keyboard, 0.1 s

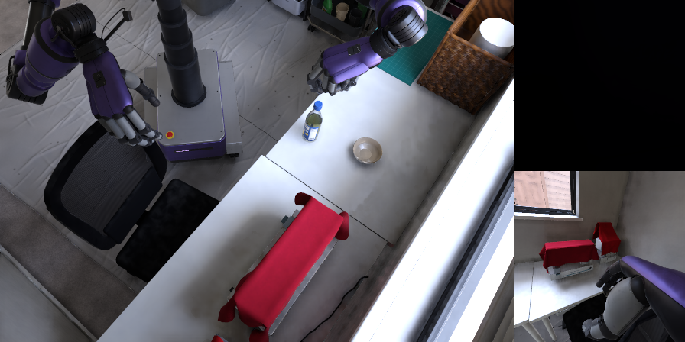R -302 1033 679, 44 90 4, 11 -1 -99, 102, tips 26 18 218, 37 146 219, 7 146 219, -22 147 213, -48 151 191. L 293 1113 878, 0 100 1, 100 0 2, 68, tips 27 -35 217, 42 -129 219, 11 -129 219, -17 -70 115, -37 -68 104. Camera 2155, 2 90 43, 100 -2 0

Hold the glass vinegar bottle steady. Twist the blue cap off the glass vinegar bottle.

R> d19 f1 w11 l2 L> a3 f1 s2 e5 z2
